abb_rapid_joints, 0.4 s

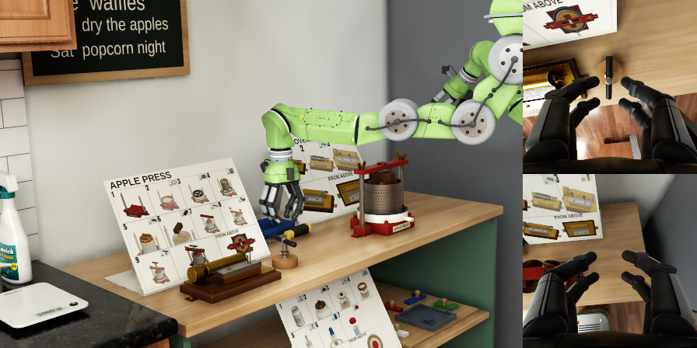R joints 13 -19 82 74 47 -121 125, 580 -285 333, 64 -4 -77, -7 -100 0, 35, tips 18 -26 146, 18 25 147, -18 26 147, -18 -25 147. L joints 27 31 49 16 40 -118 91, 585 458 135, 0 0 -100, -21 -98 0, 30, tips 19 23 147, 18 -23 146, -18 -23 147, -18 22 147. Torso joints 826. Base. Camera -688 1732 592, 71 -67 -19, -69 -72 -4
T_ROB_R: MoveAbsJ [13.0,-19.2,82.1,74.2,47.1,-120.6,125.0], vmax, fine, tool0;
T_ROB_R: g_MoveTo 35.4;
T_ROB_R: Set_thumb [17.9,-26.0,146.4];
T_ROB_R: Set_index [18.4,25.4,146.9];
T_ROB_R: Set_middle [-18.4,25.6,146.5];
T_ROB_R: Set_ring [-18.4,-25.4,146.8];
T_ROB_L: MoveAbsJ [27.4,31.0,48.8,16.2,39.9,-118.1,90.6], vmax, fine, tool0;
T_ROB_L: g_MoveTo 29.7;
T_ROB_L: Set_thumb [18.8,22.9,146.8];
T_ROB_L: Set_index [18.4,-22.8,146.4];
T_ROB_L: Set_middle [-18.4,-22.9,146.6];
T_ROB_L: Set_ring [-18.4,22.4,146.5];
Set_torso [825.7];
Set_base [0.0,0.0,0.0];

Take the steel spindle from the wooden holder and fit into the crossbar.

T_ROB_R: g_MoveTo 35.5;
T_ROB_R: Set_index [18.4,25.3,146.9];
T_ROB_R: Set_middle [-18.4,25.9,146.6];
T_ROB_R: Set_ring [-18.4,-25.7,146.9];
T_ROB_L: MoveAbsJ [27.6,31.0,45.2,17.1,37.7,-114.2,88.3], vmax, fine, tool0;
T_ROB_L: g_MoveTo 30.1;
T_ROB_L: Set_thumb [18.8,23.0,146.9];
T_ROB_L: Set_index [18.4,-23.2,146.5];
T_ROB_L: Set_middle [-18.4,-23.2,146.7];
T_ROB_L: Set_ring [-18.4,22.6,146.6];
Set_base [0.2,0.0,0.0];
